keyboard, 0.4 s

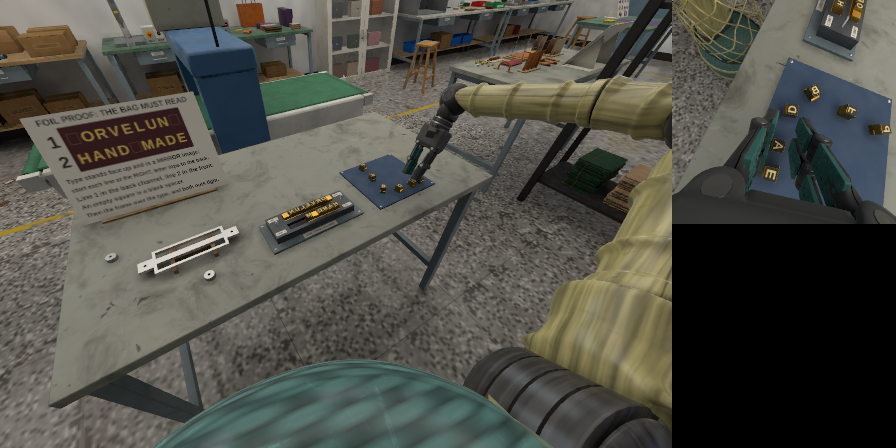R 256 472 702, -40 87 -29, -60 -1 80, 25. Base. Camera 542, 0 72 70, 100 0 0

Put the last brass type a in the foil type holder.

> a1 f12 k1 e1
